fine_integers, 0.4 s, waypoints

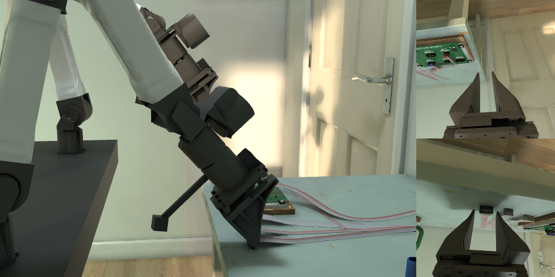R 424 -167 21, 65 10 -75, -13 99 1, 40. L 381 265 143, 61 -2 -79, 3 100 -1, 23. Camera 286 -923 348, 9 97 -21, 100 -9 0
42407,-16683,2087,-1544,24183,749,4021,38060,26472,14291,277,24895,-228,2303

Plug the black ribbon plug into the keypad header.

42639,-16605,2330,-1610,24205,776,4021,38083,26481,14282,270,24896,-219,2261
